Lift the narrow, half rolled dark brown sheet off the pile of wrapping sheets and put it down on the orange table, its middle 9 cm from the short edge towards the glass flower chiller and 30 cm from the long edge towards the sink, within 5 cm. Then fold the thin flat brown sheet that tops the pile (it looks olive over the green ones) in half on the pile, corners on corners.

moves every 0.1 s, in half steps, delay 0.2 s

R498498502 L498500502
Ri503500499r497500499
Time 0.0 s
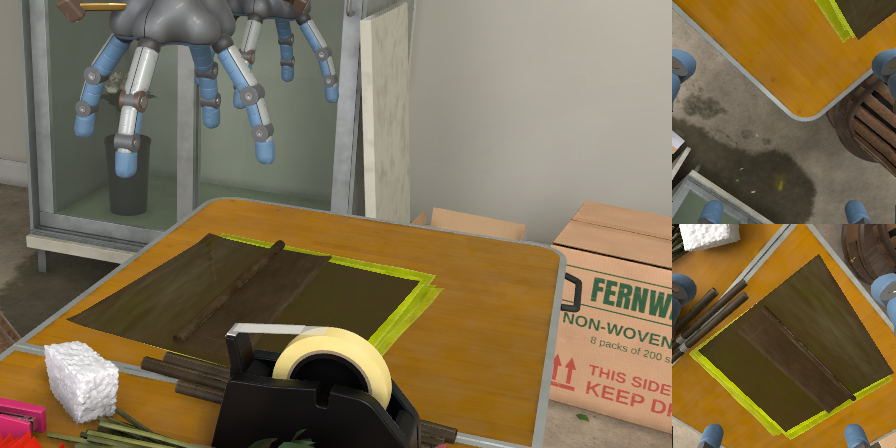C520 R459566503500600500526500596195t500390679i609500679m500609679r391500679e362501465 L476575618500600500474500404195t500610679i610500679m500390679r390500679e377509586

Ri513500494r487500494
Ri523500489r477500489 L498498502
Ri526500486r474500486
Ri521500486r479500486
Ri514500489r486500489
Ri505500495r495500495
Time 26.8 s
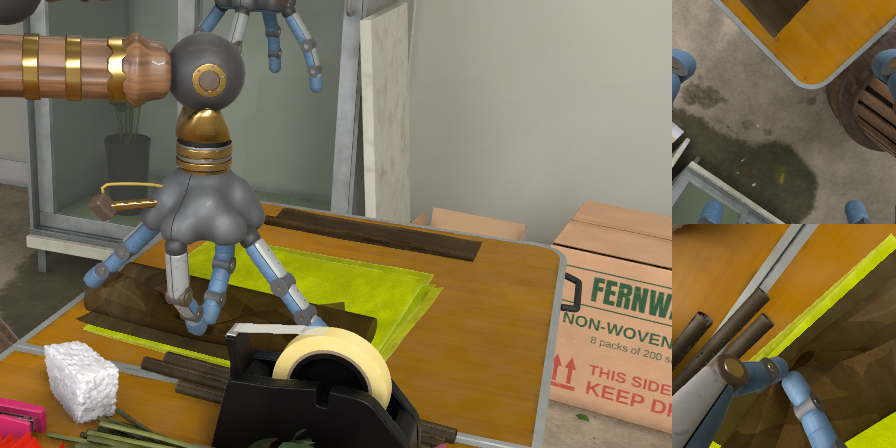C520 R469615490500600500536500593001t500491678i646500658m500511678r354500658e367535473 L469574635500600500474500404195t500610679i610500679m500390679r390500679e383538588

Rt500501500
Rt500503500
Rm500499500
hold
hold
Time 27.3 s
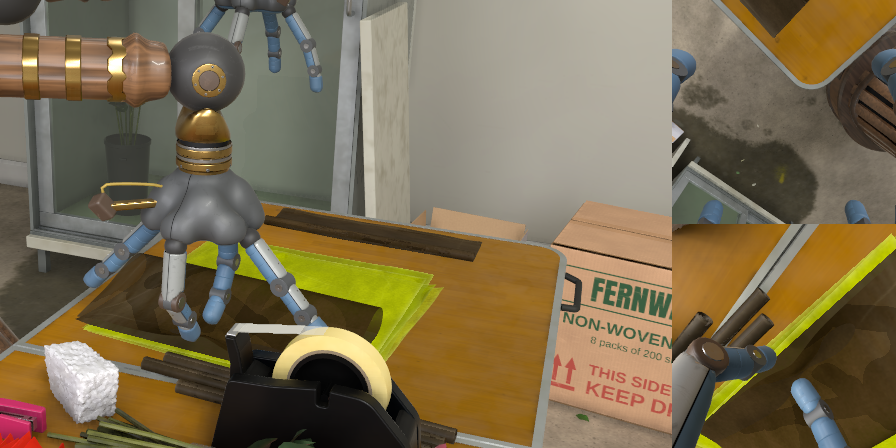C520 R469615490500600500536500593027t500477679i646500658m500524679r354500658e367535473 L469574635500600500474500404195t500610679i610500679m500390679r390500679e383538588

hold
R498474502t500494500m500506500e505490489
R498448502t500490500m500509500e506484483
R496428502e504482481
R491420505t500496500m500505500e502482480
R475416509
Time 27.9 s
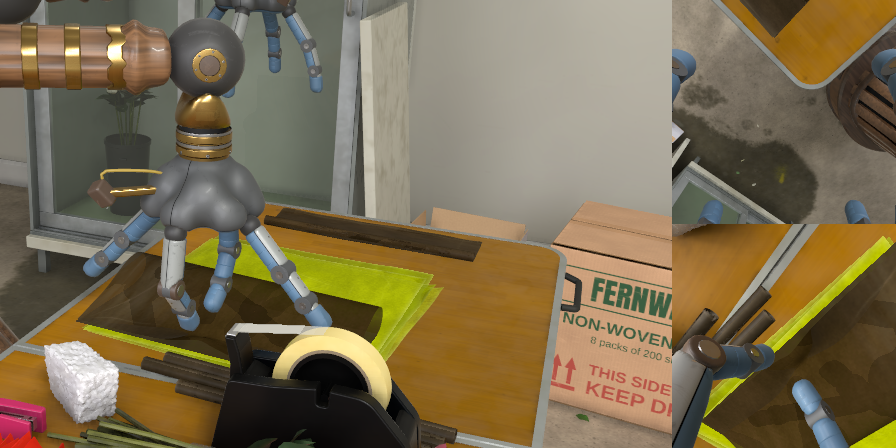C520 R469610490500600500536500593036t500472679i646500658m500527679r354500658e366533471 L469574635500600500474500404195t500610679i610500679m500390679r390500679e383538588

R456420517
R438434524
R427446527e457496479
R427458529e461474458
R432466524e469458447
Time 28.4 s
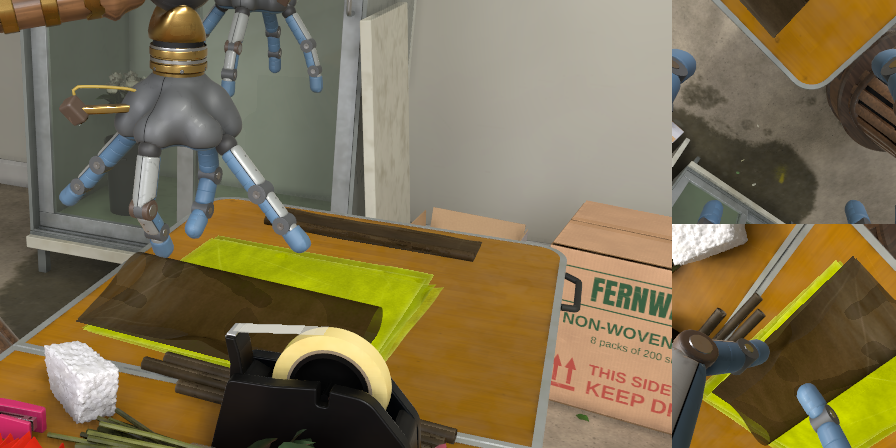C520 R462591493501600500536500593044t500468679i646500658m500532679r354500658e360532466 L469574635500600500474500404195t500610679i610500679m500390679r390500679e383538588

R446474521e480454452
R460482517e489460461
R477490511e497476478
hold
hold
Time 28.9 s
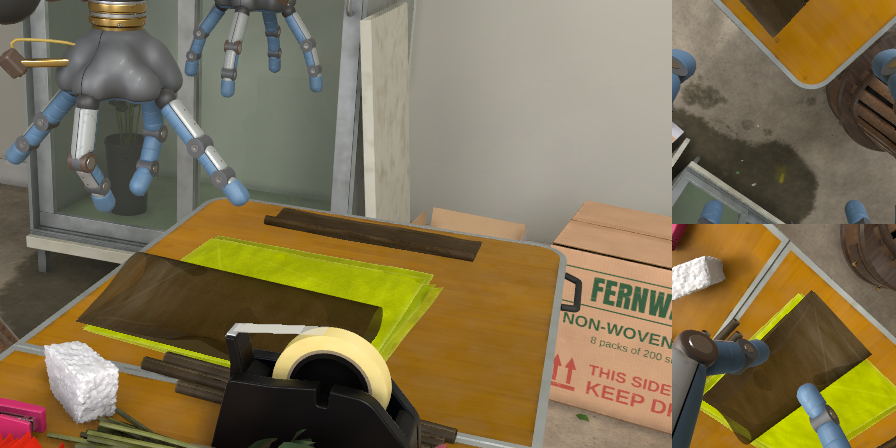C520 R445581499501600499536500593045t500468679i646500658m500532679r354500658e351523455 L469574635500600500474500404195t500610679i610500679m500390679r390500679e383538588

R498498502
hold
hold
hold
hold
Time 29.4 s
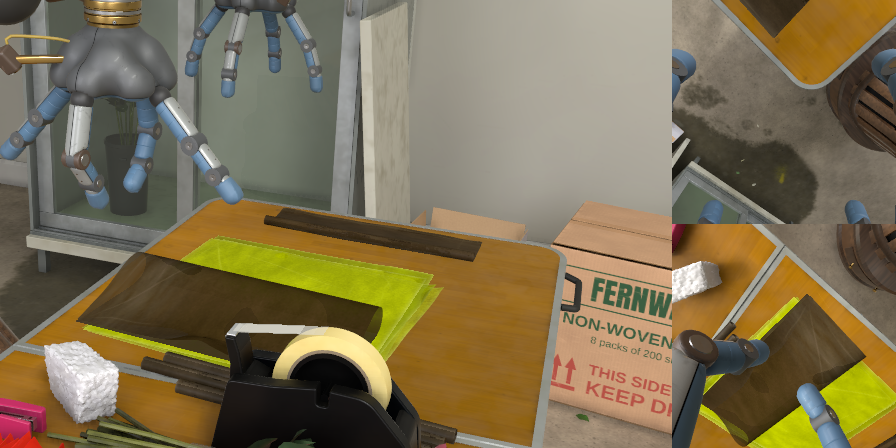C520 R443580500500600500536500593045t500468679i646500658m500532679r354500658e350522454 L469574635500600500474500404195t500610679i610500679m500390679r390500679e383538588

hold
hold
hold
hold
hold
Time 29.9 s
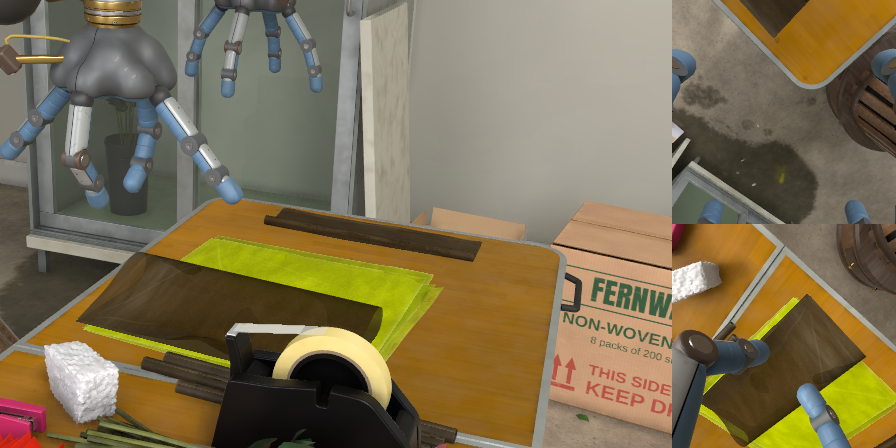C520 R443580500500600500536500593045t500468679i646500658m500532679r354500658e350522454 L469574635500600500474500404195t500610679i610500679m500390679r390500679e383538588

done
